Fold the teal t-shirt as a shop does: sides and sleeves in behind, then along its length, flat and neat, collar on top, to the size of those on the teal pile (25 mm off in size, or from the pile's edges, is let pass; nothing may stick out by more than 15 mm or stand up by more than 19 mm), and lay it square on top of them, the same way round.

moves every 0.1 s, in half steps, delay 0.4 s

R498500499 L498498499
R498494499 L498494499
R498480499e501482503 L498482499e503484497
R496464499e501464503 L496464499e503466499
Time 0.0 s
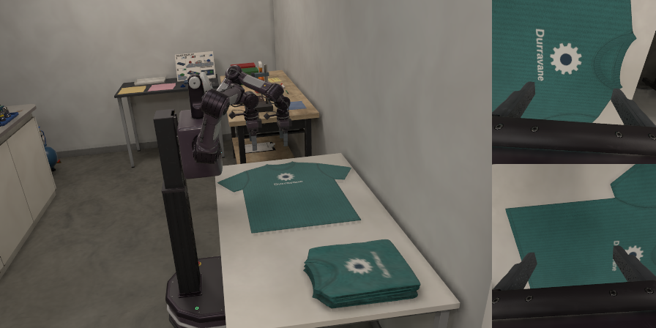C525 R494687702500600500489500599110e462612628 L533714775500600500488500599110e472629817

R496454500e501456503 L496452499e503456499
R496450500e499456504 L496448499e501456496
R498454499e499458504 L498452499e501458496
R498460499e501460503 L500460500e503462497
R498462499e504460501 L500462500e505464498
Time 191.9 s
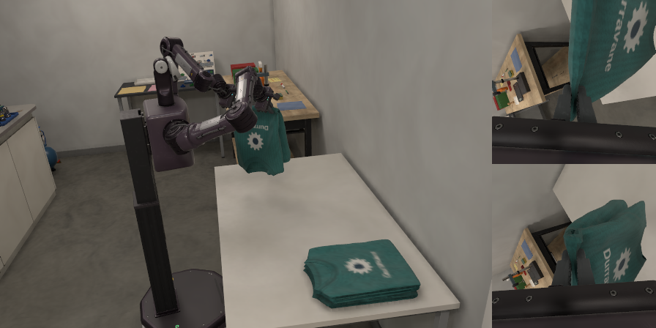C525 R519655727534573560464568437007e486623615 L477655751534573560464569437007e402577757

hold
R493498484501506498500 L498498493500506500500
R493498469501512498500 L501498486503512499500
R491498464502514501500 L503498482503514499500
R491498464500514500500 L503498482500514500500
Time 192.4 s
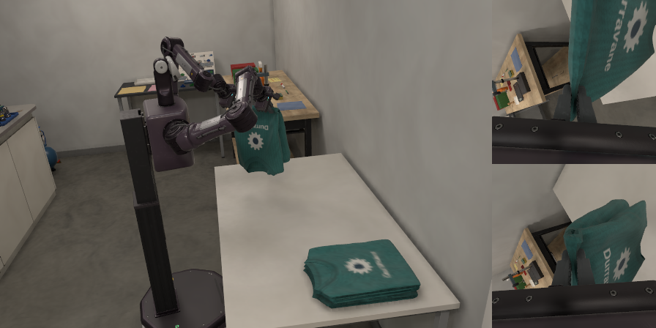C525 R519654727534573560464568437007e486623615 L477655751534573560464569437007e403577758

R491500464500514500500 L504498484500514500500
R492500467500514500500 L505498487500514500500
R492498467500514500500e482488476 L504498484500514500500
R490496466501514498500e475480475 L505498483500514500500
R488498465501514498500e479486477 L503498482501514498500
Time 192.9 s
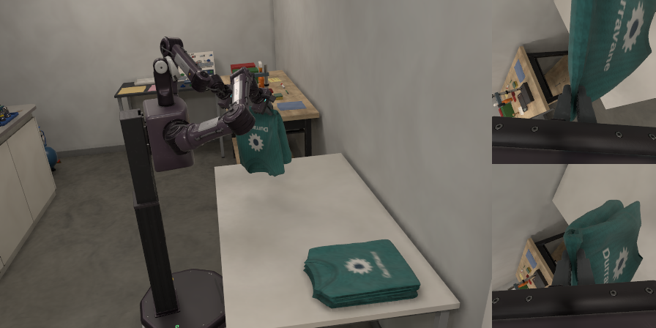C525 R517654719541572556458569441007e484623610 L478654747540572556458569442007e402577759

R488498465500514500500e480488479 L503500482501514498500
R490498466500514500500e478484480 L505500483500514500500
R490498466500514500500e475482481 L507498483500514500500
R488500465500514500500e473482481 L507498483500514500500
R485498466500514500500e472482483 L505500483500516500500
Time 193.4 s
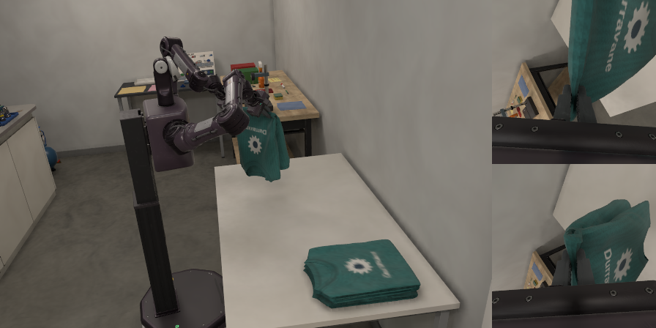C525 R515654710547572551451570447007e479621603 L480654743547572551451569447007e402577760

R487498467500516500500e474482483 L506498481501516498500
R487498467500516500500e474482485 L506498481501514498500
R488498465500514500500e474486483 L506498481500514500500e513504510
R488498465500514500500e478492485 L506500481500514500500e519506516
R487500467500514500500e479490487 L508500480501516498500e520506514
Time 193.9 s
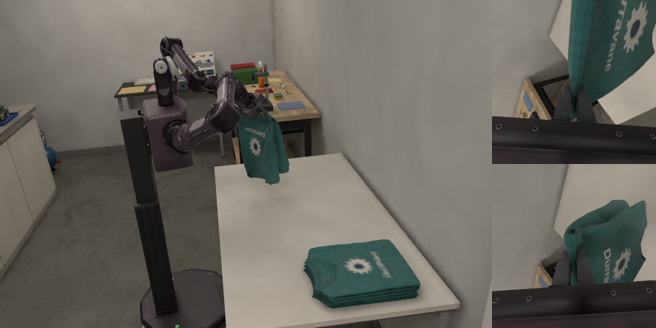C525 R513654699554571544444570456007e472616597 L483655737554572543444570455007e402578761

R485498466498514499500e477488489 L508498480501516498500e519506512
R485496466501516498500e480492490 L506498479500514500500
R485498468501516498500 L506498481500514500500
R486498471500514500500 L506498481500514500500
R488498476500512500500 L504498484500512500500
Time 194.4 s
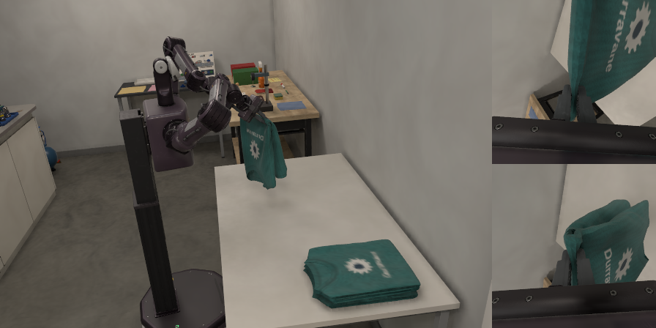C525 R510655689560571536439570464007e465613592 L485655731561571536439571464007e405578764

R490500483498508499500 L503498488501508498500
R494498489498506499500 L500498494501506498500e514508508
R496498494 L499500497
hold
hold
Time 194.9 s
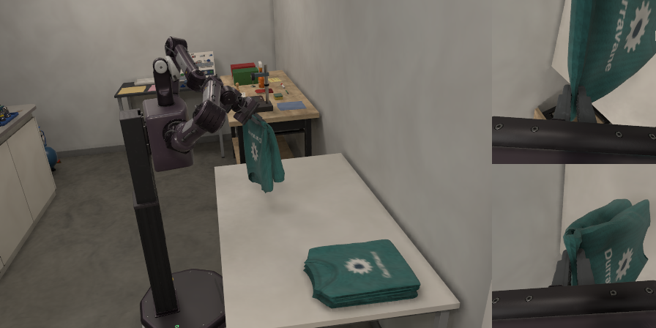C525 R507654681565571529435571472007e461612589 L488654725564571528435570472007e407579765

R496498500
hold
hold
hold
hold
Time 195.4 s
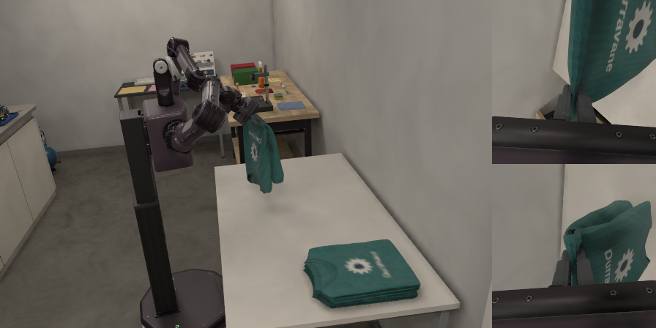C525 R507654680565571527435571473007e460612589 L488655724565571527435571473007e408580766

hold
hold
hold
hold
hold
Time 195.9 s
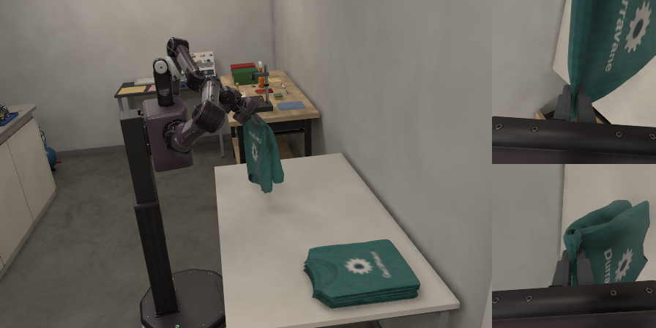C525 R507654680565571527435571473007e460612589 L488655724565571527435571473007e408580766

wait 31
B499497499
B497491497
L496498499500500500500 B494484495
B491478493
B489472492
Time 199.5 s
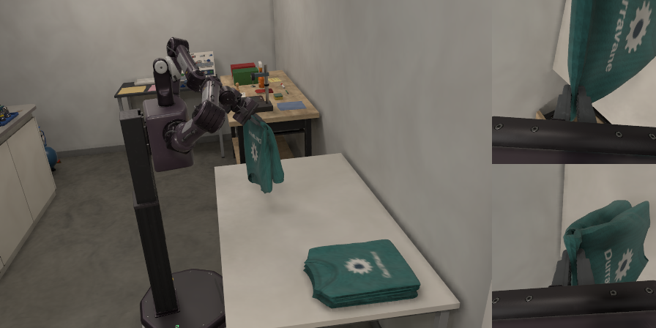C525 R507654680565571527435571473007e460612589 L488655724565571527435571473007e408580766

B487467490
B485462488
B483457487
B481452486
B479449484
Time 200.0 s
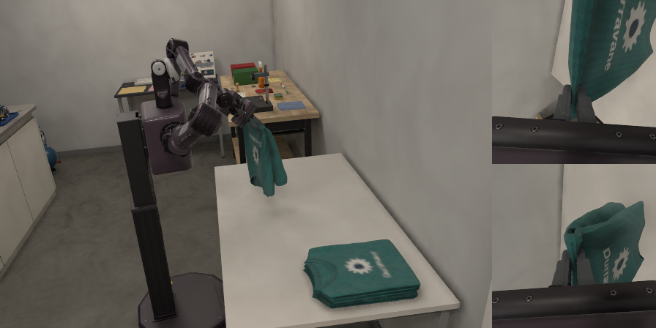C525 R506654670566571525434571474007e457612577 L488655715566571526434571474007e409580756

B478446483
B477443483
B476441482
B476440482
B475439481
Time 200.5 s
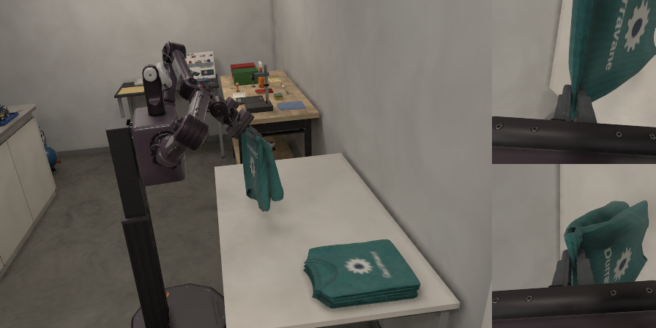C525 R502655636567571522433571477007e448612548 L486655681567571522433571478007e409580728

B475439481
B476440482
B477442483
B477444483
B478446483
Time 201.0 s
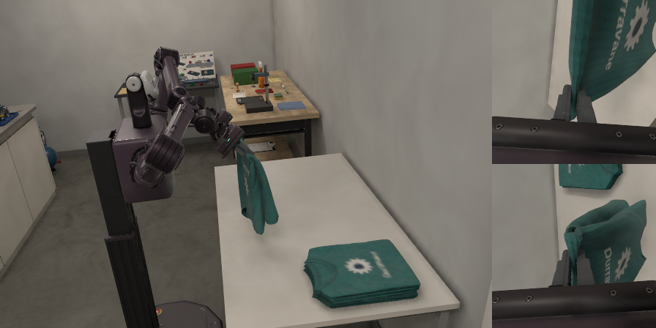C525 R493654593568571517431571482007e434612509 L481655639568571518431571483007e408580692

B480449484
B481453486
B483458487
B485463488
B488468490
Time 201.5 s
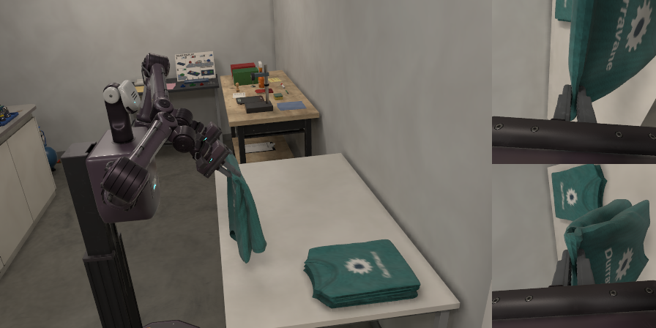C525 R482654552569571513430571487007e418612473 L473654599569571513430571487007e404580657

B490473492
B492479494
B494486496
B497492498
hold
